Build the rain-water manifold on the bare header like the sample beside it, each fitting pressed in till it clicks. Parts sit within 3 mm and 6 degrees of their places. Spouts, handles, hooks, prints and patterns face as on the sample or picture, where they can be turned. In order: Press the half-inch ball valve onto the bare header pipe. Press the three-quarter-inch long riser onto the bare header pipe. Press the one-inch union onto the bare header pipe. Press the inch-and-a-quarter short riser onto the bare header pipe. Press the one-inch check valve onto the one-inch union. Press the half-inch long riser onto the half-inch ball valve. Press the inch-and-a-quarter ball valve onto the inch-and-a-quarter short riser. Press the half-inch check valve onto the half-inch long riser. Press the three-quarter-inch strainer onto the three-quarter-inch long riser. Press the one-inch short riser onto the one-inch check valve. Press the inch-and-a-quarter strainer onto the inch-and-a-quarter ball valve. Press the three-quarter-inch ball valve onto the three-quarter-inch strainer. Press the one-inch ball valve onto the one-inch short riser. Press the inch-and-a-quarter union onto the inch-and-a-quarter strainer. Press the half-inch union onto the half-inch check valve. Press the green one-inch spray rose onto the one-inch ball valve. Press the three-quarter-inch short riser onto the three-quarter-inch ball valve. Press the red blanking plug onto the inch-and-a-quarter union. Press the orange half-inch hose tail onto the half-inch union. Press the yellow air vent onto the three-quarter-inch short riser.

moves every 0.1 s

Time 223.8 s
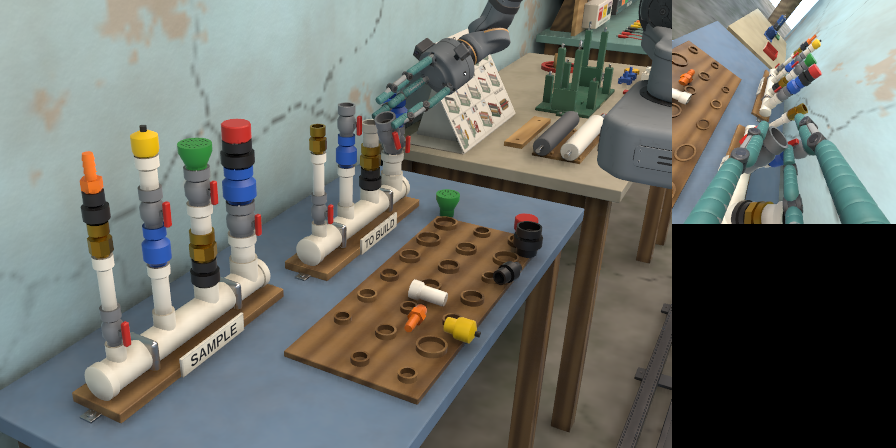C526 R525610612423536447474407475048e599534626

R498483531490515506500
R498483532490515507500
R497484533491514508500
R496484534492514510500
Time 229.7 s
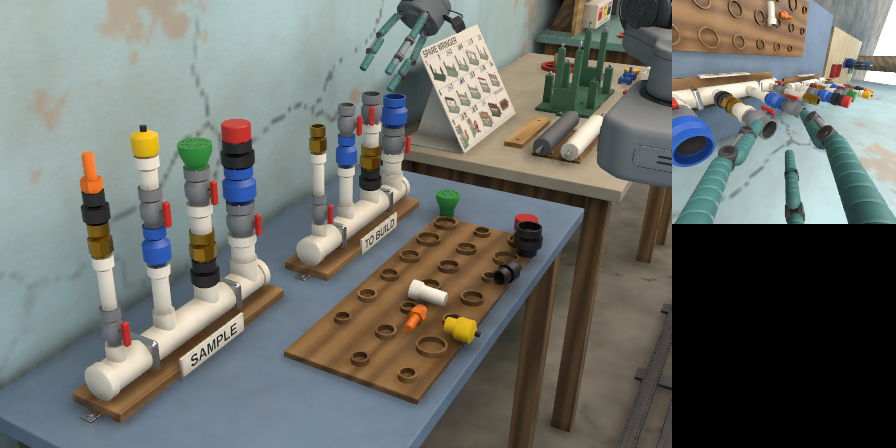C526 R526600640449568447533459415067e594538630

R496498499514489497500e487496491
R496499499514489496500
R497498499514488496500
R497498499514489496500
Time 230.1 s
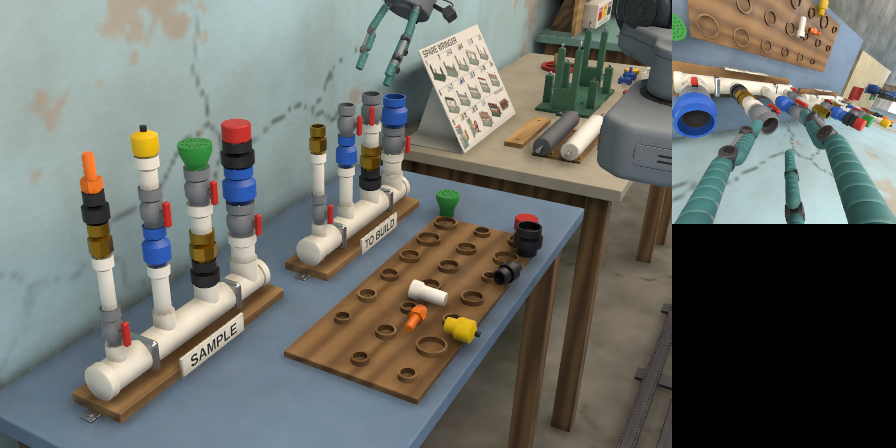C526 R524599640462581455546474415067e588535626

R496498500514489496500
R497498500513488496500
R497500500513488496500
R497500500513489495500
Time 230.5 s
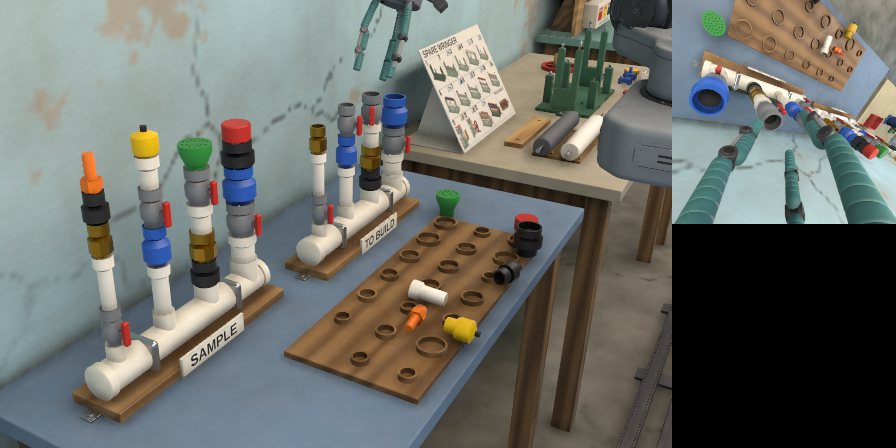C526 R523599640475591467559487420067e582533621

R497499500513488495500e484500487
R497499500513488495500
R497501500512488495500
R497500500512488494500
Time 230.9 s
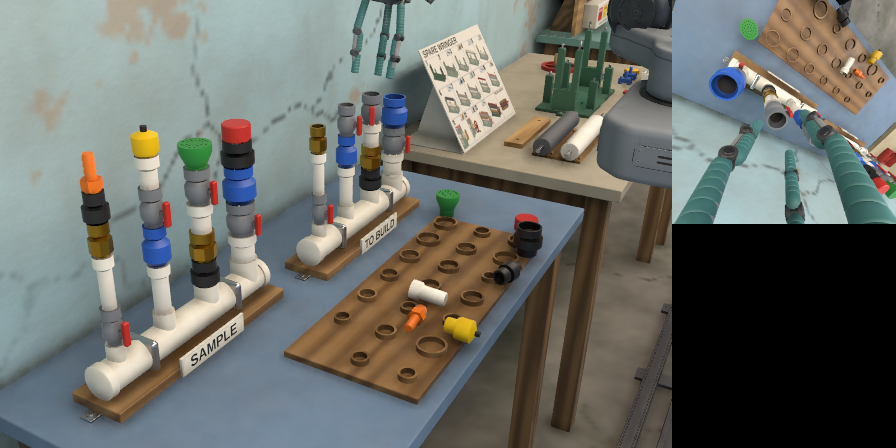C526 R522598640487597481572496431067e575532615

R498501500512487494500
R498502500511488494500
R499505501510490495500
R498506501507493496500
